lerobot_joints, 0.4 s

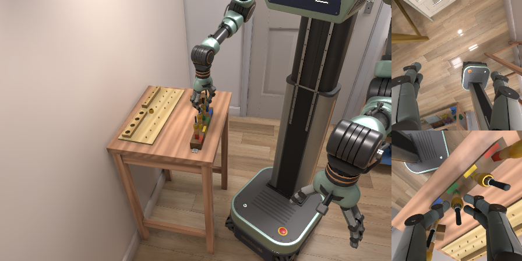R joints -36 23 116 18 -77 21, 231 -319 110, 4 -1 -100, 98 -18 4, 25, tips 0 -22 145, 12 20 147, -12 20 146. L joints 22 15 86 15 -108 89, 524 335 253, 0 0 -100, 0 -100 0, 126, tips 0 75 145, 12 -74 147, -12 -74 147. Torso joints 922. Base. Camera 972 410 850, -52 -56 -65, -69 72 -6
{"right_j1.pos": -35.9, "right_j2.pos": 22.5, "right_j3.pos": 116.3, "right_j4.pos": 17.7, "right_j5.pos": -76.7, "right_j6.pos": 20.7, "right_grip.pos": 20, "right_thumb_x.pos": 0.0, "right_thumb_y.pos": -21.6, "right_thumb_z.pos": 145.2, "right_index_x.pos": 11.5, "right_index_y.pos": 20.4, "right_index_z.pos": 147.0, "right_middle_x.pos": -11.5, "right_middle_y.pos": 20.4, "right_middle_z.pos": 146.2, "left_j1.pos": 22.2, "left_j2.pos": 15.2, "left_j3.pos": 86.1, "left_j4.pos": 14.8, "left_j5.pos": -108.4, "left_j6.pos": 88.9, "left_grip.pos": 100, "left_thumb_x.pos": 0.0, "left_thumb_y.pos": 75.1, "left_thumb_z.pos": 145.4, "left_index_x.pos": 11.5, "left_index_y.pos": -74.1, "left_index_z.pos": 146.5, "left_middle_x.pos": -11.5, "left_middle_y.pos": -74.1, "left_middle_z.pos": 146.5, "t1.pos": 922.2, "forward.pos": 0.0, "left.pos": 0.0, "turn_left.pos": 0.0}

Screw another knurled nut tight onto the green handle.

{"right_j1.pos": -35.5, "right_j2.pos": 24.7, "right_j3.pos": 115.5, "right_j4.pos": 21.4, "right_j5.pos": -76.3, "right_j6.pos": -32.3, "right_grip.pos": 20, "right_thumb_x.pos": 0.0, "right_thumb_y.pos": -21.0, "right_thumb_z.pos": 145.1, "right_index_x.pos": 11.5, "right_index_y.pos": 20.1, "right_index_z.pos": 146.9, "right_middle_x.pos": -11.5, "right_middle_y.pos": 20.0, "right_middle_z.pos": 146.1, "left_j1.pos": 22.1, "left_j2.pos": 15.2, "left_j3.pos": 86.1, "left_j4.pos": 14.8, "left_j5.pos": -108.4, "left_j6.pos": 88.9, "left_grip.pos": 100, "left_thumb_x.pos": 0.0, "left_thumb_y.pos": 75.2, "left_thumb_z.pos": 145.4, "left_index_x.pos": 11.5, "left_index_y.pos": -74.1, "left_index_z.pos": 146.5, "left_middle_x.pos": -11.5, "left_middle_y.pos": -74.1, "left_middle_z.pos": 146.5, "t1.pos": 922.2, "forward.pos": 0.0, "left.pos": -0.1, "turn_left.pos": 0.0}
